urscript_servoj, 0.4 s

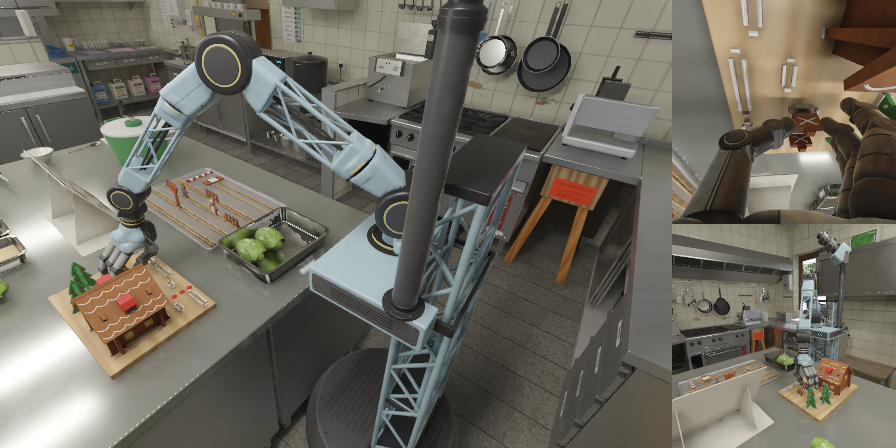R joints -28 48 3 93 -5 26 -55, 736 397 60, 19 11 -97, 0 99 12, 34, tips 0 3 169, 30 82 178, 0 60 178, -30 83 178. Torso joints 568. Base. Camera -221 695 794, 47 -68 -57, -81 -59 3
servoj([-0.4911, 0.8333, 0.0558, 1.6292, -0.0885, 0.4548, -0.9590])
rq_move(199)
set_thumb([0.000, 0.003, 0.169])
set_index([0.030, 0.082, 0.178])
set_middle([0.000, 0.060, 0.178])
set_ring([-0.030, 0.083, 0.178])
set_torso([0.568])
set_base([0.000, 0.000, 0.0000])

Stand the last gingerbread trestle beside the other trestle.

servoj([-0.5414, 0.8375, 0.0107, 1.6268, -0.1129, 0.4636, -0.9251])
rq_move(225)
set_thumb([0.000, 0.006, 0.168])
set_index([0.030, 0.081, 0.178])
set_middle([0.000, 0.053, 0.179])
set_ring([-0.030, 0.082, 0.178])
